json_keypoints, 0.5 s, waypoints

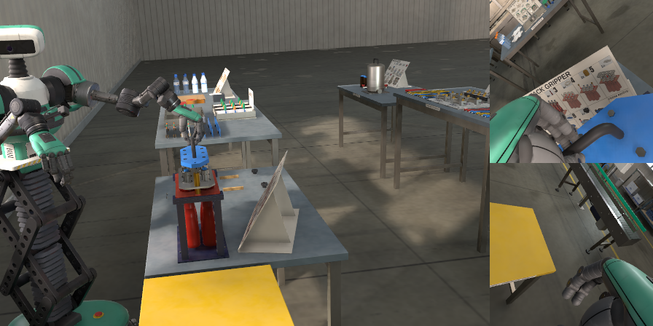R 556 -366 400, 0 0 -100, 97 -25 0, 31, tips 15 24 124, 24 70 125, 6 70 125, -10 40 66, -21 39 60. L 667 141 389, -2 2 -100, -86 -52 0, 6, tips 15 -35 124, 20 -56 126, 5 -56 125, -12 -57 121, -28 -52 109. Base. Camera 1612 -1301 799, -44 85 -28, 89 44 -5
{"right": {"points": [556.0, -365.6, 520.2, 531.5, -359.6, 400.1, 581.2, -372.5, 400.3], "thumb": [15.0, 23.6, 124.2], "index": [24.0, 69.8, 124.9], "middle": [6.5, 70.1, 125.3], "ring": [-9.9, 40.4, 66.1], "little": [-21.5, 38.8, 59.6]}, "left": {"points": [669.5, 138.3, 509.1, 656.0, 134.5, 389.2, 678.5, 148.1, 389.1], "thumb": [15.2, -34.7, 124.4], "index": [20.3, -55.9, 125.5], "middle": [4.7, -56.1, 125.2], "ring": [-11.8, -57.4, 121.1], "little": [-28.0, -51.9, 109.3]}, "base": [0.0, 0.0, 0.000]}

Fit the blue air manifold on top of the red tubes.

{"right": {"points": [555.3, -365.5, 520.6, 530.7, -359.5, 400.5, 580.6, -372.4, 400.7], "thumb": [14.8, 23.5, 124.9], "index": [23.9, 69.4, 124.9], "middle": [5.8, 69.4, 124.6], "ring": [-9.9, 40.1, 66.0], "little": [-21.3, 38.7, 59.6]}, "left": {"points": [668.2, 138.1, 506.4, 657.4, 135.9, 386.4, 674.5, 146.3, 386.4], "thumb": [17.1, -50.7, 118.4], "index": [19.9, -45.2, 121.4], "middle": [3.7, -50.1, 122.2], "ring": [-12.8, -57.4, 121.1], "little": [-27.9, -51.8, 109.3]}, "base": [0.0, -0.2, 0.000]}
